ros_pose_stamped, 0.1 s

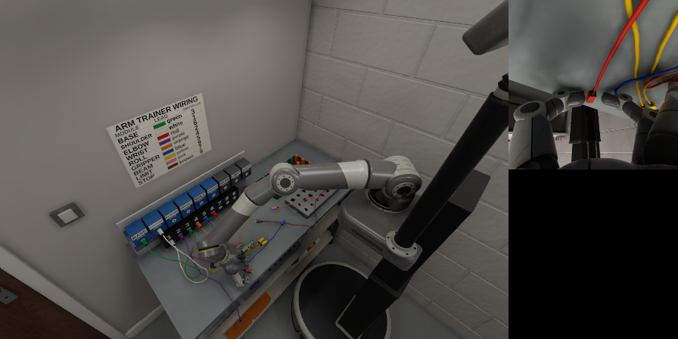R 353 458 8, -28 -42 -86, 74 -67 9, 25, tips 0 -25 157, 30 125 157, 0 23 160, -30 123 159. Base. Camera -53 759 1084, 56 -49 -67, -68 -74 -2
pose: {position: {x: 0.3533, y: 0.4576, z: 0.0075}, orientation: {x: 0.887, y: 0.381, z: -0.219, w: 0.144}}
gripper: {position: 0.0251}
thumb: {thumb_x: 0.0000, thumb_y: -0.0250, thumb_z: 0.1571}
index: {index_x: 0.0303, index_y: 0.1245, index_z: 0.1570}
middle: {middle_x: 0.0000, middle_y: 0.0235, middle_z: 0.1598}
ring: {ring_x: -0.0303, ring_y: 0.1225, ring_z: 0.1590}
base: {forward: 0.0000, left: 0.0000, turn_left: 0.000}

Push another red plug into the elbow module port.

pose: {position: {x: 0.3540, y: 0.4554, z: -0.0004}, orientation: {x: 0.887, y: 0.380, z: -0.218, w: 0.146}}
gripper: {position: 0.0167}
thumb: {thumb_x: 0.0000, thumb_y: -0.0217, thumb_z: 0.1573}
index: {index_x: 0.0303, index_y: 0.1251, index_z: 0.1563}
middle: {middle_x: 0.0000, middle_y: 0.0190, middle_z: 0.1598}
ring: {ring_x: -0.0303, ring_y: 0.1245, ring_z: 0.1570}
